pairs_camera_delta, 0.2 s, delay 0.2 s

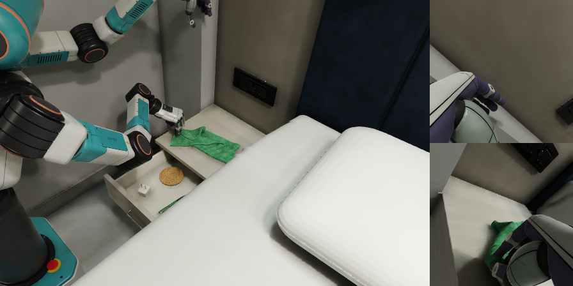R -150 -58 1340, 14 72 68, 99 -12 -8, 0, tips 17 44 121, 21 61 122, 4 52 124, -12 51 120, -28 53 107. L -48 -430 1128, 14 58 80, -67 65 -35, 60, tips 15 -10 122, 21 -85 123, 4 -85 123, -12 -86 120, -27 -87 105. Camera 1035, 4 -73 -69

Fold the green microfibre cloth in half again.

R: position x=-2 y=+1 z=+2 rotation rx=+0.1 ry=-0.2 rz=+0.1 thumb thumb_x=+0 thumb_y=+9 thumb_z=-4 index index_x=+0 index_y=-2 index_z=-1 middle middle_x=+0 middle_y=-6 middle_z=-3 ring ring_x=+0 ring_y=+1 ring_z=+0 little little_x=+0 little_y=+1 little_z=+0 | L: position x=+0 y=+0 z=+0 grip=+1 thumb thumb_x=+0 thumb_y=+1 thumb_z=+0 index index_x=+0 index_y=+0 index_z=+0 middle middle_x=+0 middle_y=+0 middle_z=+0 ring ring_x=+0 ring_y=+0 ring_z=+0 little little_x=+0 little_y=+0 little_z=+0
